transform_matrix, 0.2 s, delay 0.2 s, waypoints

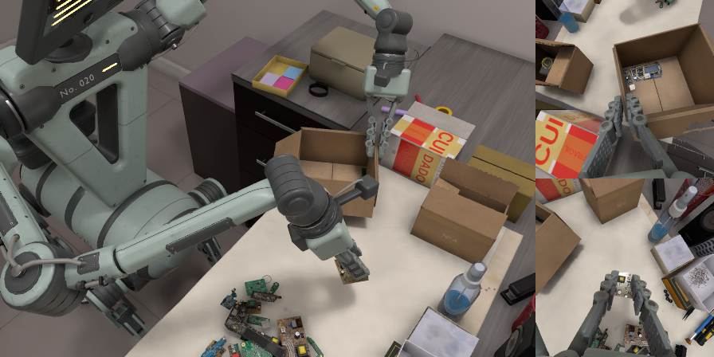R 701 36 103, 31 37 -87, 77 -64 -1, 25. L 596 306 87, 26 -46 -85, -87 -49 0, 8. Camera 826 -355 724, -41 53 -74, 79 61 0
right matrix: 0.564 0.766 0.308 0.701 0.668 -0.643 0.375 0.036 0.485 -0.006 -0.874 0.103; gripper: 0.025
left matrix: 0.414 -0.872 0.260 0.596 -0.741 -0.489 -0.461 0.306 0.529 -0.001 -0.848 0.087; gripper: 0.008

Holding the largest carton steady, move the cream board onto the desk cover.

right matrix: 0.564 0.765 0.310 0.708 0.668 -0.644 0.373 0.028 0.486 -0.003 -0.874 0.038; gripper: 0.019
left matrix: 0.417 -0.869 0.267 0.596 -0.737 -0.495 -0.460 0.307 0.532 -0.005 -0.847 0.087
